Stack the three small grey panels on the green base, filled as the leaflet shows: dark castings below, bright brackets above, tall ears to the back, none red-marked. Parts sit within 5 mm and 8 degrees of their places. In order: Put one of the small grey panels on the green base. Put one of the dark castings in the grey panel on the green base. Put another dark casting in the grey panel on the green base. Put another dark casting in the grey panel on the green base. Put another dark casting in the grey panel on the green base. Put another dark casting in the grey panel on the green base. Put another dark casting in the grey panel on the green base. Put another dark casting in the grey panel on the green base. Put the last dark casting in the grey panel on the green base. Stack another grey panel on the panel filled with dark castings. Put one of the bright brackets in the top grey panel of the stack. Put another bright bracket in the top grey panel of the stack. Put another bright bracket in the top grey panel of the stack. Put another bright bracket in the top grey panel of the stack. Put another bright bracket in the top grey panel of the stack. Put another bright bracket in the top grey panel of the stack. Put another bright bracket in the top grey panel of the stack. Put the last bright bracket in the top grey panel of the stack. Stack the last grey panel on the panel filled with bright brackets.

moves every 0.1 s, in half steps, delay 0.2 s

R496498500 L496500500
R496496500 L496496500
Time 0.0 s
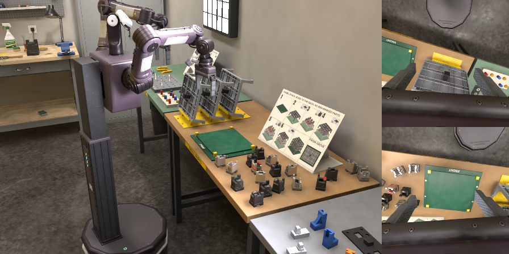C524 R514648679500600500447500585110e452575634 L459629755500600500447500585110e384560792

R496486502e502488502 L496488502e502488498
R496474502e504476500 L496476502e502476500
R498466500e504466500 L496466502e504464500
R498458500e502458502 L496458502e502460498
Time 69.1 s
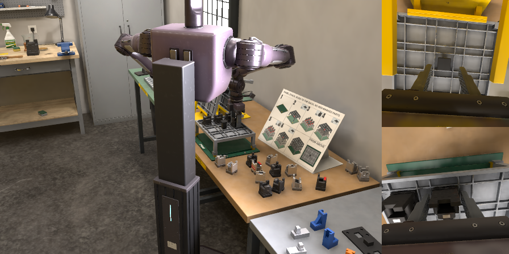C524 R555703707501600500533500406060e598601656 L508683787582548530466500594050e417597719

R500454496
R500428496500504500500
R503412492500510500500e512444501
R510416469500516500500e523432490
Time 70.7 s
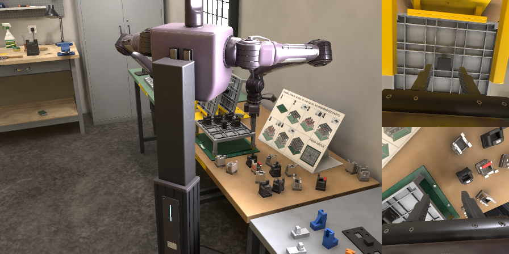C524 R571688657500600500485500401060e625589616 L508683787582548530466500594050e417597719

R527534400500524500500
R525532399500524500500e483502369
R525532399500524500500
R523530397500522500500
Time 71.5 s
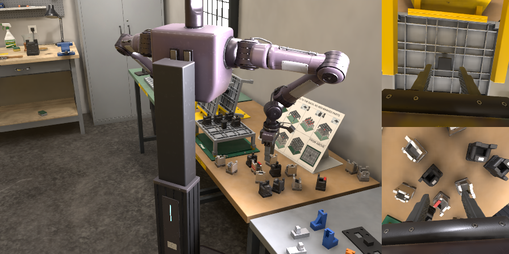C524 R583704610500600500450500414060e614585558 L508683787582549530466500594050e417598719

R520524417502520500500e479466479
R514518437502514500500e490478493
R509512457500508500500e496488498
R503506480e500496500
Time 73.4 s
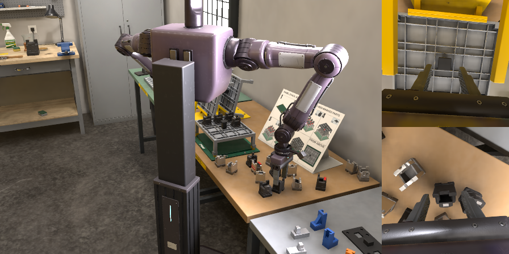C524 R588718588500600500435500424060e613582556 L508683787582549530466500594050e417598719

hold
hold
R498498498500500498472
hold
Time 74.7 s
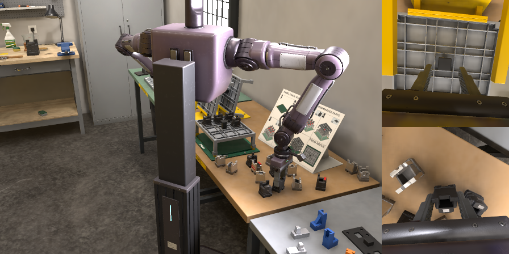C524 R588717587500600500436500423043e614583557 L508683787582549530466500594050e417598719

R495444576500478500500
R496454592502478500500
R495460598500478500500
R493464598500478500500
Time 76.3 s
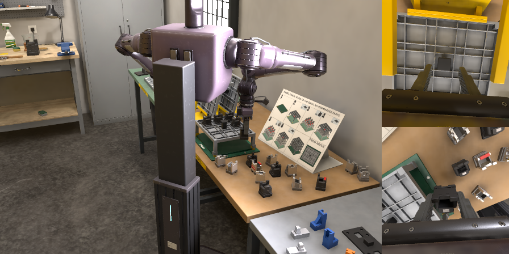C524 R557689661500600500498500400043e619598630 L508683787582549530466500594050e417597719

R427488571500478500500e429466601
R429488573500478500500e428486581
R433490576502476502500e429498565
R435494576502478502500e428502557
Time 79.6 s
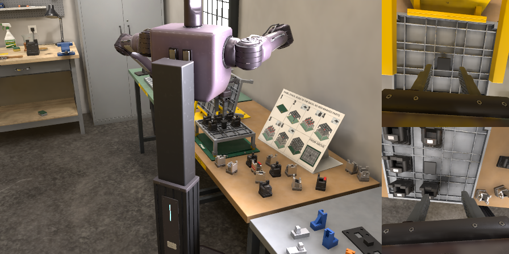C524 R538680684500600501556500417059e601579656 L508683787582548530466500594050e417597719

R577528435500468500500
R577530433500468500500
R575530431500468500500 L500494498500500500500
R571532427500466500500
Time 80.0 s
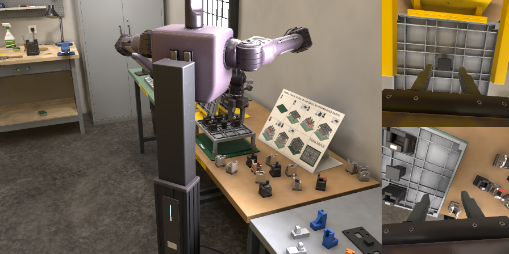C524 R555686670500600500574500433059e615581639 L508683787582549530466500594050e417598719

R564532420500466500500e546534389
R554532415500468500500e541550372
R546532407500468500500e523544367
R535530404500468500500e511536364
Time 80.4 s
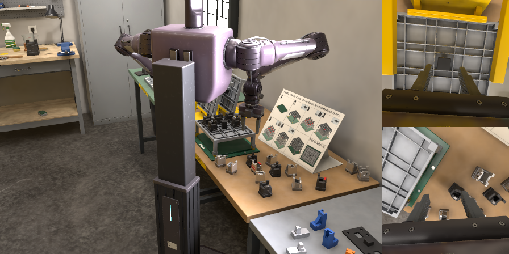C524 R570693653500600500589500454059e625588615 L508683787582549530466500594050e417597719

R525528401500468498500e499526366
R517528399500466498500e487512371
R505526398500466500500e476498376
R499524398500466500500
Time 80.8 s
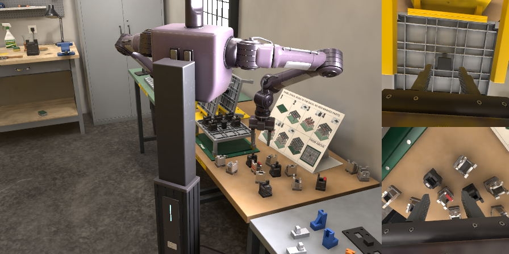C524 R576699635500600500596500473059e626593592 L508683787582549530466500594050e417597719

R493524397502466500500
R487524397502468500500
R485522397500468500500e466458434
R487520399500466500500e477458460 Le506500504
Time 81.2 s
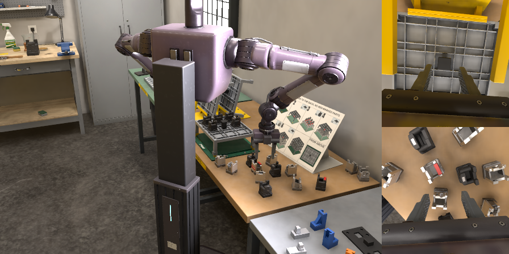C524 R576705613500600500600500498059e619590566 L508683787582549530466500594050e417597719

R490520405502468500500e489464487 L500500498
R492518409502470500500e496474498
R493512433500478500500e504488506
R493508457500486500500
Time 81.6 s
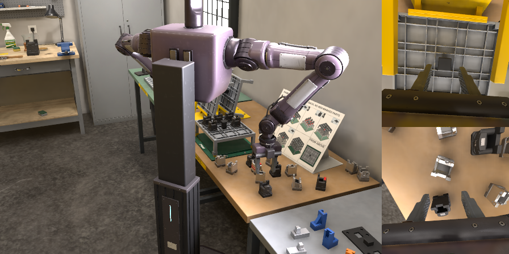C524 R574709592500600500598500522059e614582557 L508683787582549529466500594050e418597720

R494504478
hold
R498500498500500500500
hold
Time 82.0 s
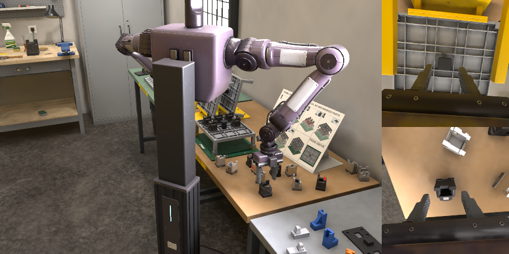C524 R573711581500600500594500533059e614580558 L508683787582549530466500594050e418597720

R498502498
R498518498
R498538498
R498550498
R500550498
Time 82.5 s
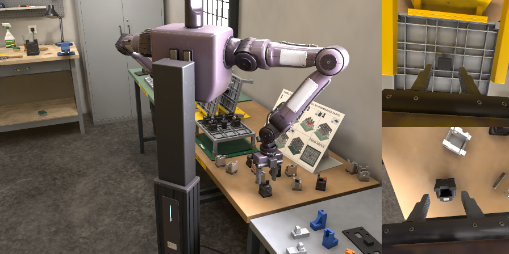C524 R573713581500600500594500533059e615582559 L508683787582549530466500594050e418597720

R500542498
R498530500500502500500 L498498498
R498514500
hold
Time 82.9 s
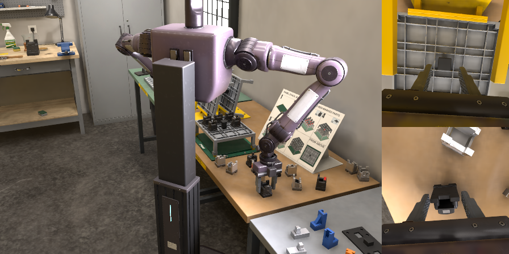C524 R573725581500600500595500533059e617594564 L508683787582549530466500594050e418597720

hold
R500500498500500500473
hold
hold
hold
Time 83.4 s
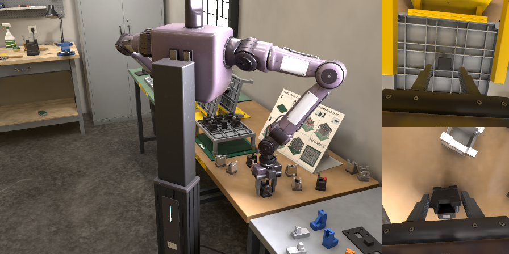C524 R573726581500600500595500532059e618594564 L508683787582549530466500594050e418597720

hold
hold
R498496498
R498478498500502500500
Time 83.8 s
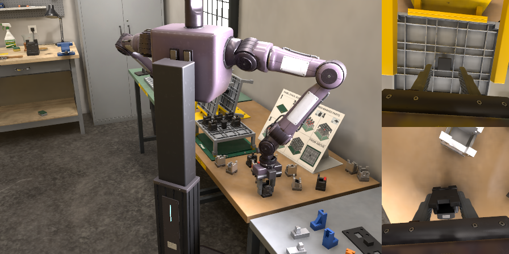C524 R573726581500600500595500532045e618594564 L508683787582549530466500594050e418597720

R500456500500506500500
R509438517502518500500
R522428538502528500500
R534432558500534500500
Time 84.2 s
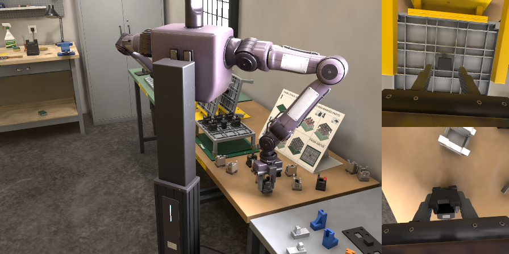C524 R573719582500600500596500528045e617590562 L508683787582549530466500594050e418597720

R541444573500536500500
R547452579500538500500
R547454581500538500500
R542456585498536498500
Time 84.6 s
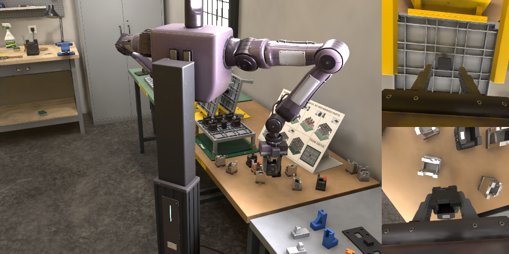C524 R582705598499600501600501499045e613577556 L508683787582549530466500594050e418597720

R532460588498536498500
R516466595500538500500
R501470598500538500500
R485476599500538500500
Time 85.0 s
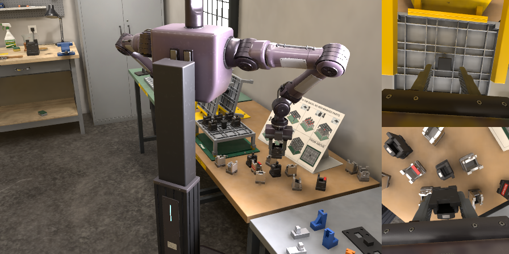C524 R590697615500600500597500475045e615581559 L508683787582549530466500594050e418597720

R473482598500538500500e533564604
R459486595500536498500
R454490593500536498500
R446494591500538500500e505546629
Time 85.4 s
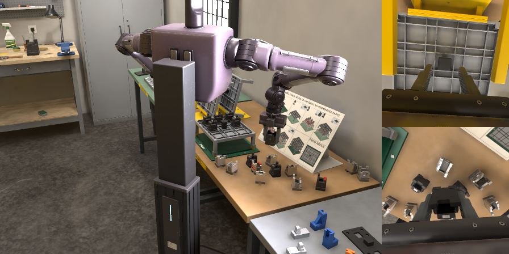C524 R586692638500600500586500449045e622594576 L508683787582549530466500594050e418597719

R446494593500538500500e499522636
R448494591500538500500e489500638
R450494593500538500500e481484633
R454496593502536500500e472472624
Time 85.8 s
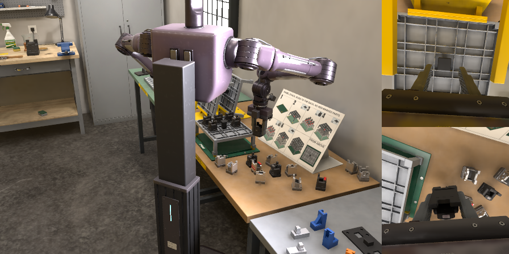C524 R575691658500600500568500427045e624604604 L508683787582549530466500594050e417597719

R456498591502536500500e462462618
R462508584500534500500e457476599
R471520572500530500500e457504573
R483526545502520500500e469516542
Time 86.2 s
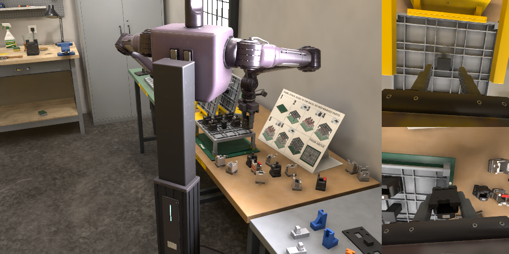C524 R564692682500600500543500410045e616597637 L508683787582549530466500594050e417597719

R493526518502510500500
R498516502
R500502496
hold
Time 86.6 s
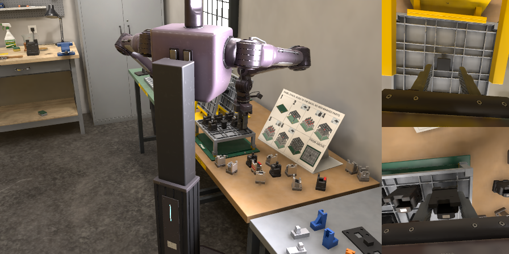C524 R561698688501600500534500406045e612600642 L508683787582549530466500594050e417597719

hold
hold
hold
R502496496
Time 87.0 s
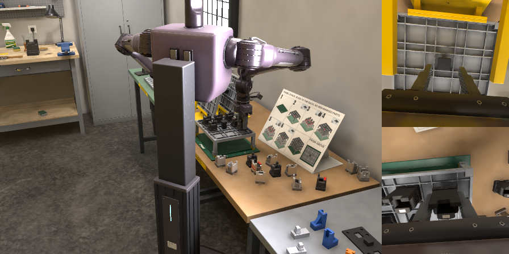C524 R561698688501600500534500406045e611600642 L508683787582549530466500594050e417597719

R504496494
hold
hold
hold
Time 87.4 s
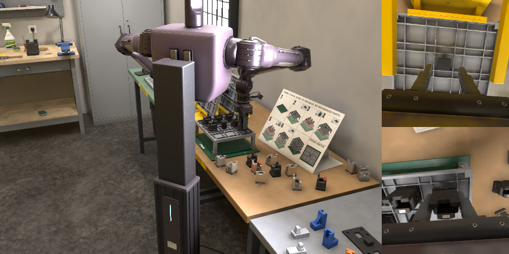C524 R562698688501600500534500406045e612600642 L508683787582549530466500594050e417597719

R500510498
R502522498502502500500
R502522498
R502516496500500500515
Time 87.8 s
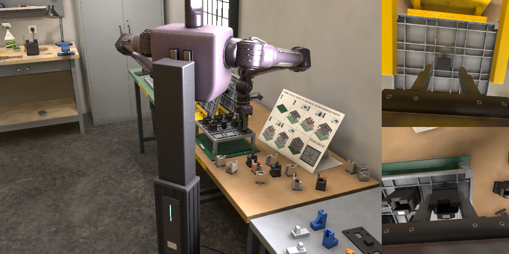C524 R562701688500600500533500406045e611602642 L508683787582549530466500594050e417597719

R500508496
hold
hold
hold
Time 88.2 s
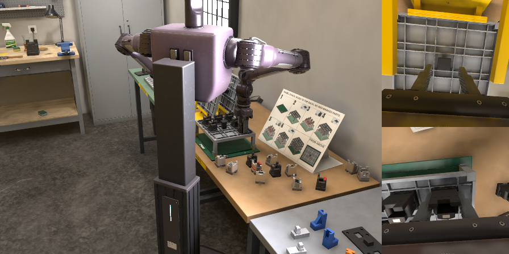C524 R562703688501600500533500406047e611603642 L508683787582549530466500594050e417597719

hold
R500496496
R500478496
R500454498
R502428498e510452503
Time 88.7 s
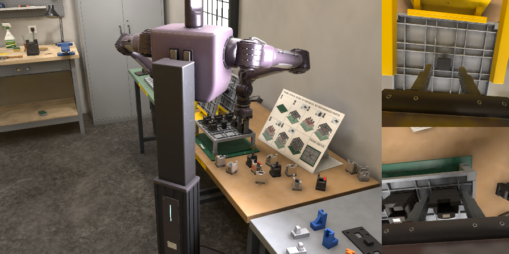C524 R562703688501600500533500406060e611603642 L508683787582549530466500594050e417597719

R502412494502502500500e514428501
R512418469500504500500e521420485
R526438440498504500500e531444458
R536474416500504500500e541476431
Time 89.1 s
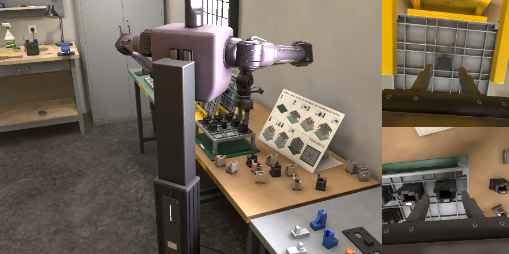C524 R562688688500600501533501406060e613593642 L508683787582549529466500594050e417597719

R543506403500504500500
R543526401498504502500
R541534403498504502500
R538542406498504500500
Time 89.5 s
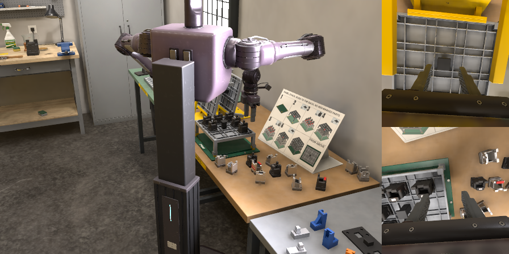C524 R570682669500600501529501404060e623587622 L508683787582549530466500594050e417597719

R538546410500504500500
R538552410500504500500
R536556410500504500500
R536556412500504500500
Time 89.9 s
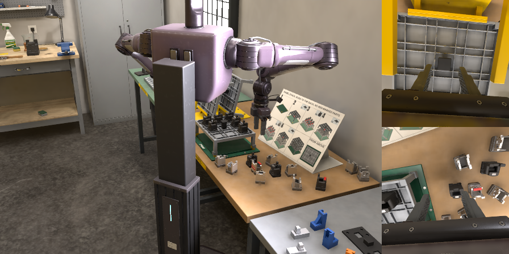C524 R579692649500600500526500403060e627591599 L508683787582549529466500594050e417597719

R536554414500504500500
R533550420500504500500
R531546428500504498500
R524534445
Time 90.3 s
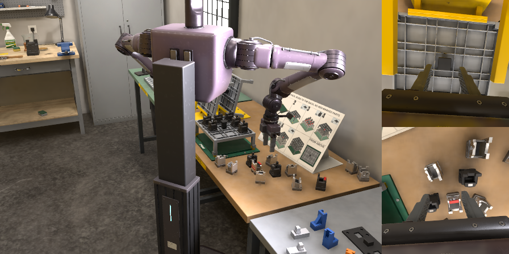C524 R587705631500600500523500403060e624592579 L508683787582549530466500594050e417597719

R517522463500502500500
R507510482
R500502494
hold
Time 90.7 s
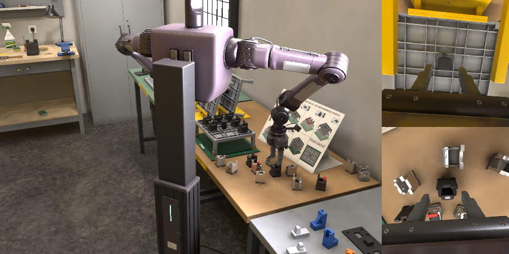C524 R591711621500600500522500402060e622591572 L508683787582549530466500594050e418597719

hold
hold
hold
hold
hold
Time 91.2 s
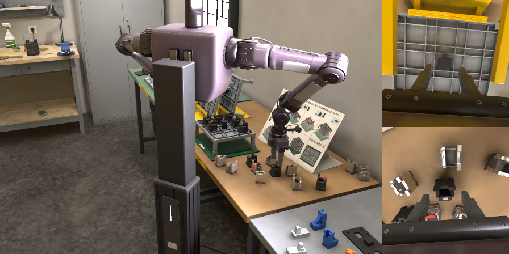C524 R591711620500600500521500402060e621591572 L508683787582549530466500594050e418597719

R498500500
hold
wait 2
R498518496
R498538496500502500500e506520522
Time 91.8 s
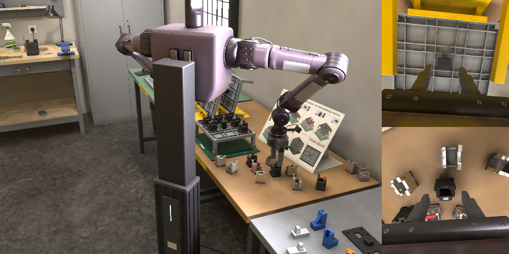C524 R591712620500600500521500402060e622591572 L508683787582549530466500594050e418597719

R498550498e508528529
R498550498500504500500e504532526
R500540500e504524524
R498528498
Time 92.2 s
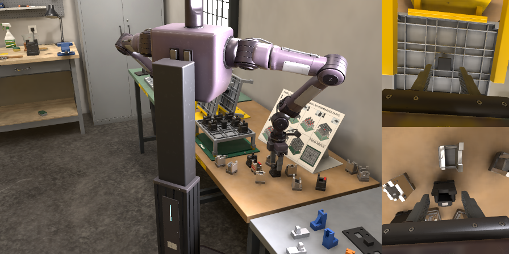C524 R591719620500600499520499402060e623595576 L508683787582549530466500594050e418597720

R498514500
hold
hold
R500498498502500500472
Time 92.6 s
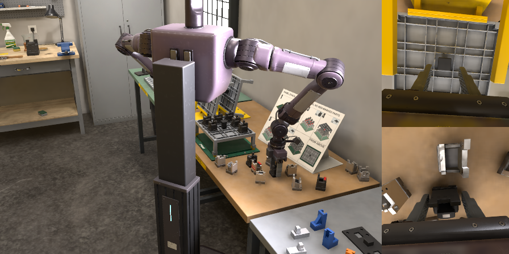C524 R591725620500600499519499402060e623599580 L508683787582549530466500594050e417597719

hold
hold
hold
hold
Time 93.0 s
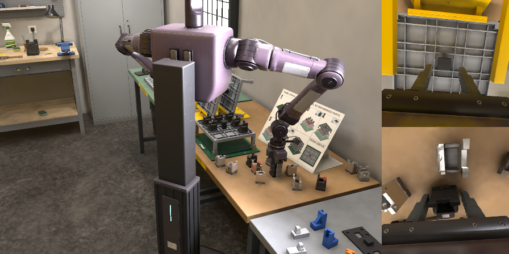C524 R591725620500600500519500402060e623598580 L508683787582549530466500594050e417597719

hold
hold
hold
R498496498
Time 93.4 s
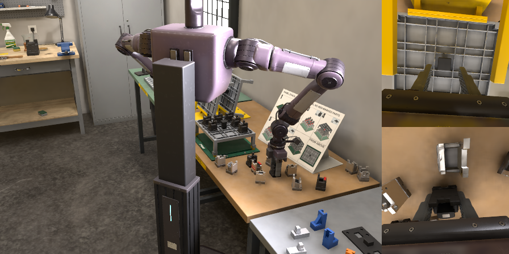C524 R591725620500600500519500402045e623598580 L508683787582549530466500594050e417597719

R498478498
R498454502
R485436521500498500500
R465426546500496500500
R451430565498494498500
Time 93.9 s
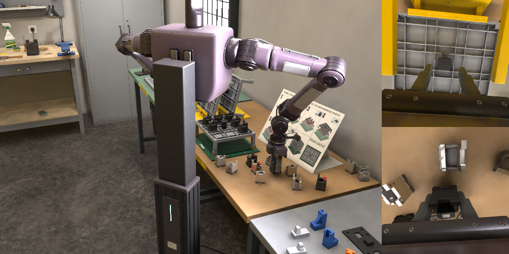C524 R591719621500600500519500402045e622596577 L508683787582549530466500594050e417597719

R445440574498494498500
R440450580500494500500
R438456582500494500500e508520619
R436458582500494500500e497516630
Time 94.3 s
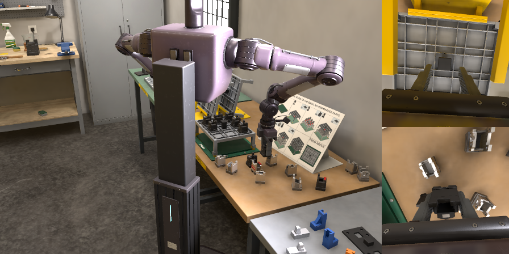C524 R578704638500600500524500403045e625599591 L508683787582549530466500594050e418597720

R438460584500494500500e485512629
R436466584500494500500e475508627
R434472586502494500500e465490628
R434478586502494500500e453474627
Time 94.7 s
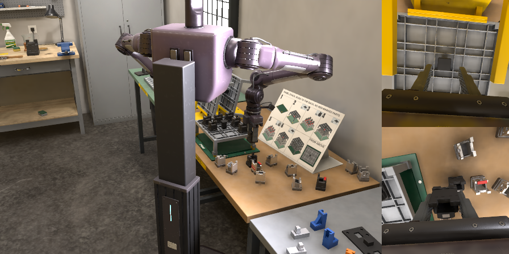C524 R567697654500600500528500404045e624601612 L508683787582549530466500594050e417597719

R436484586500494500500e446472617
R440496580500496500500e441494594
R447508569502496500500e445508570
R465518544
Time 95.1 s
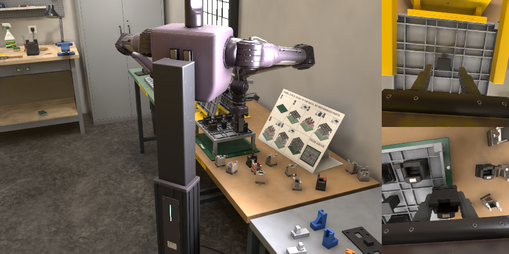C524 R552693674501600500532499405045e614597639 L508683787582549529466500594050e417597719

R485524519502498502500
R496516504
hold
hold
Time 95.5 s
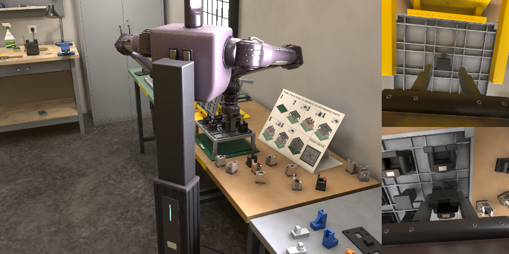C524 R546698683500600500533500406045e606600650 L508683787582549530466500594050e417597719

hold
R502510498
R502522498
R502520496
